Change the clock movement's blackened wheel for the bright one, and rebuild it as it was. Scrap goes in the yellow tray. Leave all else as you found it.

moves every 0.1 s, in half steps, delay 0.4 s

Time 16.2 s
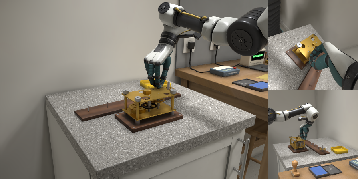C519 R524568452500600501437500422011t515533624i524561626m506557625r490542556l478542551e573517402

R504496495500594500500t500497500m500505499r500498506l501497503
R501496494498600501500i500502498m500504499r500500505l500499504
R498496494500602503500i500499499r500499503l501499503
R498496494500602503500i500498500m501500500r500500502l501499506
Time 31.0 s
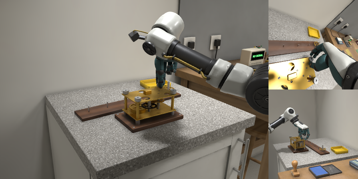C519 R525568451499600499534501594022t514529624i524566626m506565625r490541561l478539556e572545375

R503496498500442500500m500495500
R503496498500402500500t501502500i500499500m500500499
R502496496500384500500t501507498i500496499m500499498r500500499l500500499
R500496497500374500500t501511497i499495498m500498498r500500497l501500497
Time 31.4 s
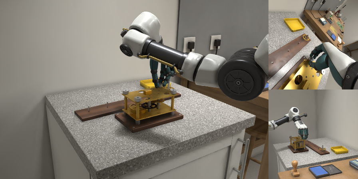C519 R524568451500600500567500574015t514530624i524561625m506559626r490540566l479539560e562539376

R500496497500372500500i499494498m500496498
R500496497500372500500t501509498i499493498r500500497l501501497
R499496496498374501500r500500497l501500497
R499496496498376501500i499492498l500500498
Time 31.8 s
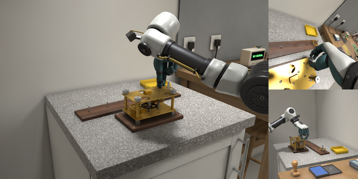C519 R525568451501600499493501600012t515533624i524562625m506557624r490540564l479539558e580547376

R499496496498380501500t500508498m500496499r500500497l500500498
R501496494498390501500
R501496494497394502500i498491497r500501497l500501498
R501496494497398502500
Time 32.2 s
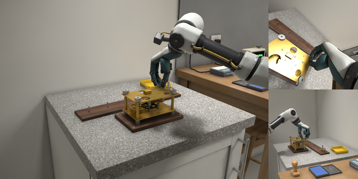C519 R525568452502600500428501570011t515534624i524562626m506557624r490540561l479539555e602542387

R501496494497398500500
R504496495497400500500t502508498r500501498l500501498
R504496495497404500500
R504496495497406500500
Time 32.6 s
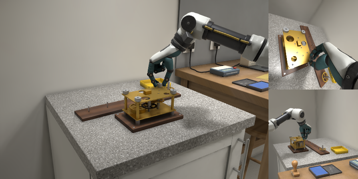C519 R524568452501600501400501506012t514534624i524562625m506558625r490541558l479540553e604532397

R505496494499414498500r499501499l500501500
R505496494499424498500
R507496492499446498500
R507496492499470498500
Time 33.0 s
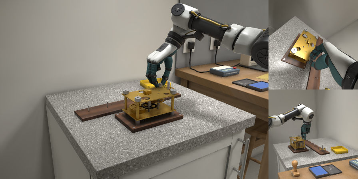C519 R524568452500600501416500446011t515534624i523562625m506557625r490541556l478541551e586525401

hold
hold
hold
R508496494499524496500t501506498i499494498m500497498r500501500
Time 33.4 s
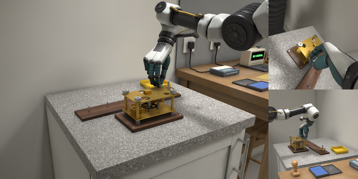C519 R524568452499600501442500419011t515533624i523562625m506557625r490542556l478542551e570514403

R508496494499548496500t500502499i500498499m500499499
R509496496499570498500t500499500i500501500m500501500r500499500
R509496496500582500500t501497500i500503500m500503500r500499500
R508496494500590500500t501496500i500504500m500503500
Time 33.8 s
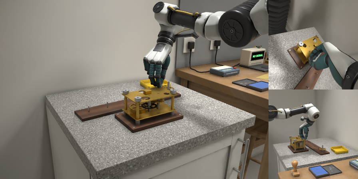C519 R523568452499600501440500420012t515533624i523562625m506557625r490542556l478542551e571515403

R504498492497598500500
R501498494498602501500
R499496496498604501500i500499500m500498499
R499496496498602501500m500497499
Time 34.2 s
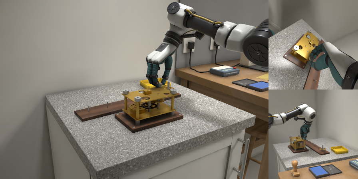C519 R525568452501600501406501465020t514530624i524566625m506563626r490542556l478542551e592527401

R499496496500604503500
R499498496501610502500
R499498496502618499500m500498499
R499496496500622500500
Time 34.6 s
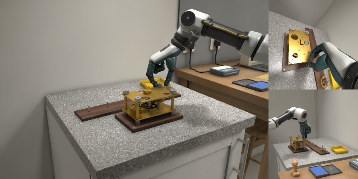C519 R525568452501600500403501523021t514529624i524566625m506563625r490542556l478542551e607534396

R498496497500626500500
R498498497500628497500m500501500
R498498497500628497500m500504501r500500503l501498502
R496498495500630497500r500499504l500499503
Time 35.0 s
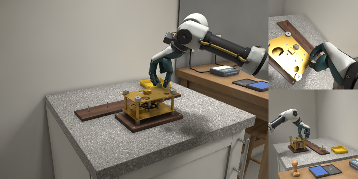C519 R525568451500600499444501583020t514529624i524566625m506561624r490542556l478542551e599545384

R498496494500624497500t501504501i500495500m500497501r500499509l501498508
R498496494500604497500
R499494496499574498500t501504500i500495500m500495500
R500496497499522498500t501500500i500495500m500495500
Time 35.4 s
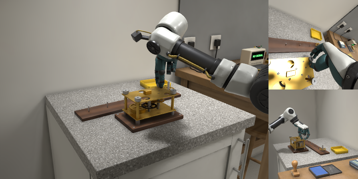C519 R525568451499600500525501597021t514529624i524566625m506564625r490541559l478541553e575546376

R503496498499470498500i500499500m500495500
R503498498500422500500t501505499i499498499m500499499
R502496496500392500500t501511497i499497498m500499498r500500499l500500499
R500496497500376500500t500515496i499494498m500498498r500500497l500500497
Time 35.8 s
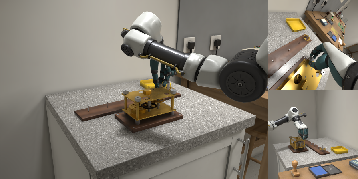C519 R524568451499600500568501573015t514531625i524561626m506559626r490541566l479539559e562539377

R502496499500372500500i499493498m500497498l501500497
R502496499501372502500t499512497r500500497
R500496497501372502500m500496499r500500497l501501498
R500496497498374501500t500511497i498492498m500496499l500500498
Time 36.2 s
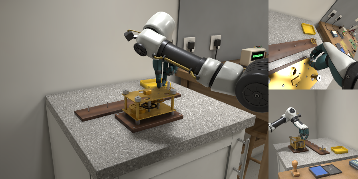C519 R525568451500600499514501599012t516533624i524562625m506558625r490541565l479539558e577547376

R500496497498378501500r500500497l500500498
R500496497498386501500t500510497m500495498l500500498
R502496496498392501500i499491497r500501497l500501498
R501496494498396501500
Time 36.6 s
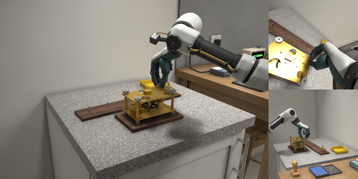C519 R525568451501600500435501576012t515534624i524562626m506558625r490541561l479540555e600543386

R502496496498398501500r500501498l500501498
R502496496497398500500
R502496496497402500500
R502496496497406500500m500494497r500501499l500501499
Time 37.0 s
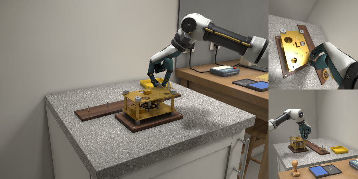C519 R524568452501600501401501515011t514534624i524562626m506559625r490541558l478541553e606533396

R504496495497410500500
R504496495499420498500
R505494494500438500500t501507498i498494498m500496498
R505494494500482500500t501502499i499498499m500499499
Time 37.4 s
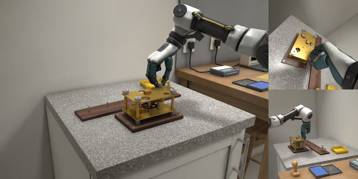C519 R524568452500600501412501452011t514534624i525562626m506559625r490542557l478541551e589526401

R506496495502526499500t500499500i500501500m500501500
R508496497502564499500t500498500i501504500m500503500
R506496495502582499500t500496500i500505500m500505500
R504496495500592500500i500504500
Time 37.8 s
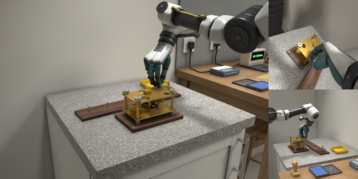C519 R524568452500600500437500422013t514533624i524562626m506559625r490542556l478542551e573516403

R501496494498596501500
R498494494500602503500i500499500
R498494494500604503500i500499500
R497494492500602503500m500498500
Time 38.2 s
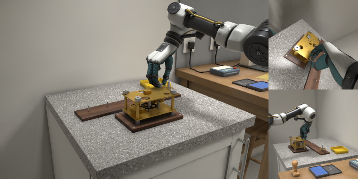C519 R525568452501600501409502459022t513530624i524567626m506566626r490542556l478542551e592527401

R498496494501602502500m500499500
R498496494501608502500
R498498497500616500500m500501500r500500501l500499501
R498496497500622500500r500499502
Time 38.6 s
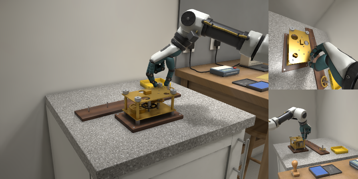C519 R525568452501600500403501524022t513529624i525567626m506565625r490542556l478542551e607534396

R498498497500628500500t501499500r500498503l500499501
R496498495502628499500i499499500r500497503l501497503
R496498495500628497500t501500500r500499506l501498505
R496496495500626497500l501499504
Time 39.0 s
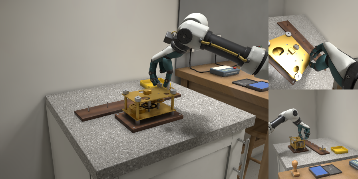C519 R525568451500600499444501583022t513529624i525566626m506565625r490542557l478541552e599544385

R498496497499624498500t501505500i500494500m500495500r500501505l500500505
R499496496499604498500
R499496496499580498500t500505500i500494500m500495500
R500496497500544497500t500499500i500496500m500495500
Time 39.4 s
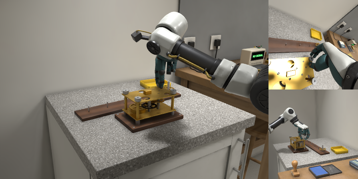C519 R525568451499600500525501597022t514528624i524566626m506565625r490540563l479539556e575546375

Ri500499499m500495500
R502496496t501502500i500497499m500499500
Rt502508498i499496499m500499499
Rt502513497i499494499m500498498r500500497l501501498
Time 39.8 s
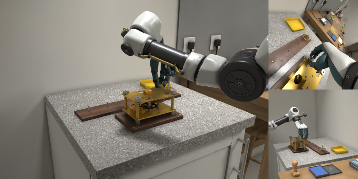C519 R524568451499600500572500569015t514531625i524561626m506559626r490540566l478539559e561538377

R500496497500488500500t501511497m500497498
R500496497500466500500i499493498r500500497l501501497
R502496499498434501500r500500497
R502496499498402501500l500500498
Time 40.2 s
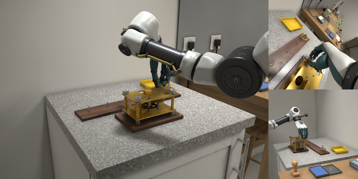C519 R524568451500600500573500568013t514531624i524560626m506558625r490540565l478539559e560538377

R502496499500382500500m500497499r500500497l500500498
R502496496501374502500r500500497l500500498
R502496496501372502500t502511497i498492497l500501498
R502496496500372500500t502512497i498491497m499496498r500501497l500501498
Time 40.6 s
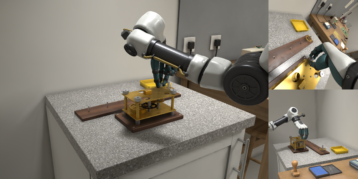C519 R525568451500600499543501590012t514532624i525560626m506558625r490540561l479540556e569544376

R500496497500374500500l500501498
R502496496498374501500t501511497l500501498
R502496496498380501500i497490497r499501499
R502496496498390501500
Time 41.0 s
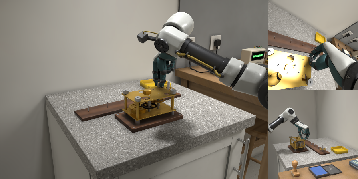C519 R525568452501600500463500593012t515533624i525561626m506558625r491541558l479541553e592547381

R502496496498396501500
R502496496498400501500
R503496498497398500500
R503496498497400500500t500509497i498489496m501495498r500501499
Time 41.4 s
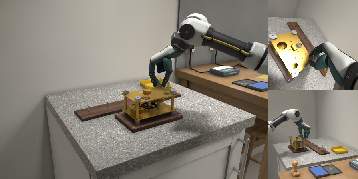C519 R525568452501600501408501538011t515534624i524561626m505558625r490542556l478542551e607536393

R502496496497404500500
R502496496499408498500
R504496495499416498500
R505496496499426498500
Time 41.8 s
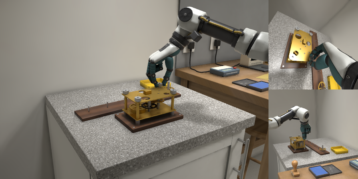C519 R524568452501600501404501473011t515534624i524561626m506558625r490542556l478542551e597529400

R505496494t500505499i499495499m500498499
R506496495500504500500t501500500i500500501m500499500
R508496497502548499500t500498500i500502500m500502500
R508496497502574499500t500496500i500504499m500504500
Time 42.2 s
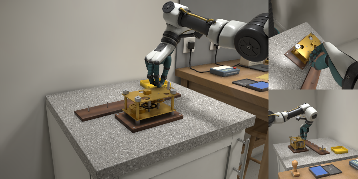C519 R524568452500600500432500426011t514534624i524561626m506558625r490543556l478542551e575519402

R506496495500588500500t500495500i499504499m500504499
R502498493500596500500t500497500
R500496493498600501500
R497496492500602503500
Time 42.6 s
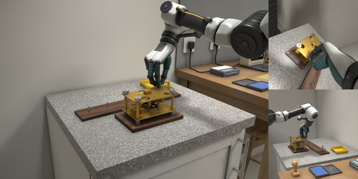C519 R525568452501600501420501439017t514531624i525564626m506562626r490543556l478542551e583523402

R498494494500602503500m500498500
R498496494501602502500m500498500
R498496494501606502500
R496496495501612502500
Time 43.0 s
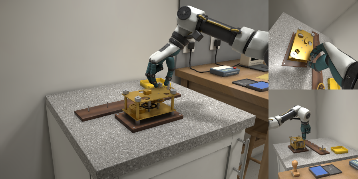C519 R525568452502600500400502498023t514528624i524567626m506565625r490543556l478542551e603531398

R498496497500620500500
R498498497500624500500i500501500m500501500r500499501l500499501
R498498497500628500500t501500500i500500499r500499502l500500503
R496498495502628499500i500499499m500502500r500498506l500499503
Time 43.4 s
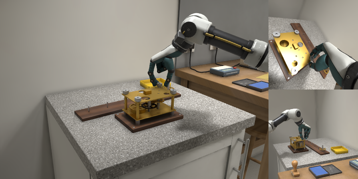C519 R525568451500600500422501563022t514528624i524567626m506564625r490543556l478542551e605540389

R496496495500628497500r500499504l501498506
R496498495500628497500i500499500r500498504
R498496497499616498500t501505500i500496500m500496500r500500506l501499505
R499496496499592498500i500496500r500500505
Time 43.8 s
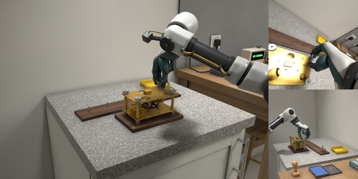C519 R525568451499600499494501600023t514528624i524566625m506565625r490541558l478541553e584548377

Ri500495500m500496500
R502496496500496497500t500499500i500496500m500495500
R503496498500444500500i500495500
R503496498500404500500i499500500m500495500
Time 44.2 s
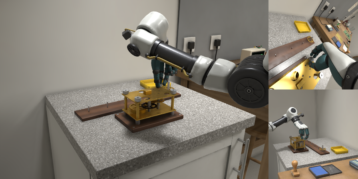C519 R524568451499600500563501577018t515530624i524563625m506562625r490540565l479539559e564540376

R502496496500382500500t501502500i499499500m500500499
R500496497500374500500t501507499i499497499m500499499r500500499l500500499
R500496497500372500500t501511497i499494498m500498498r500500497l500500497
R498496497500374500500t501512496i499492497m500496498l501500497
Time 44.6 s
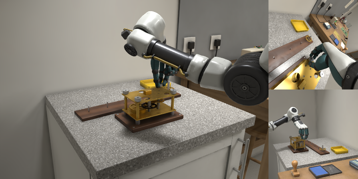C519 R525568451500600499543501590015t515529625i524560626m506558625r490540566l479539560e570544375

R499496496498374501500t501510497r500500497
R499496496498376501500i499490497m500496499r500500497l501501497
R499496496498380501500
R500496493498388501500r500500497l500500498
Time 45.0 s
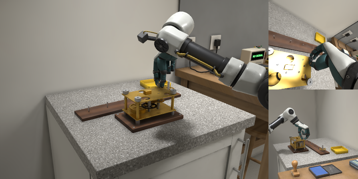C519 R525568452501600500462501592012t515533624i524562626m506557624r490540564l479539557e592547381

R500496493497396502500r500500497l500500498
R501496494497398502500
R502496493497398500500m499495498r500501497l500501498
R504496495497400500500
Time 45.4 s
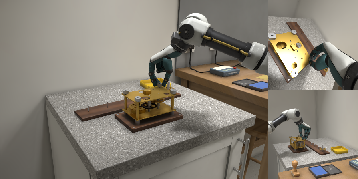C519 R525568452502600501408501539011t514534624i524562626m507557625r490540561l479540555e606536393

R504496495497402500500
R504496495497404500500t503509498r499501499l500501499
R505496494499412498500
R505496494499424498500
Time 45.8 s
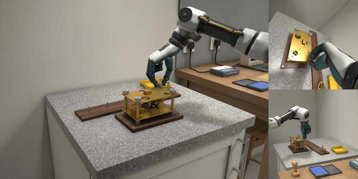C519 R524568452501600501403501474011t514534624i524562626m506557625r490541557l479541552e597529400

R506496491499448498500r500502499
hold
hold
R508496494498498497500
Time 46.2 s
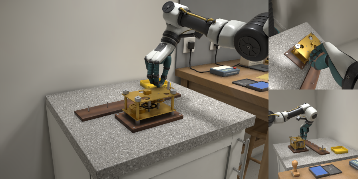C519 R524568452499600501433500426011t515534624i524562626m505556624r490542556l478542551e575519402

hold
R507496492
hold
hold
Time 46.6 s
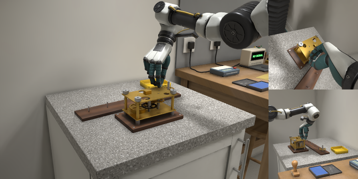C519 R524568452499600501442500418011t515533624i524561626m505556624r490543556l478542551e570514403

R508496494500524497500t501507498i499494498m500498499
R508496494500548497500t500502500i500498500m500499500
R509496496502570499500t500499500i500501500m500501500
R509496496500582500500t501496500i500503500m500503500
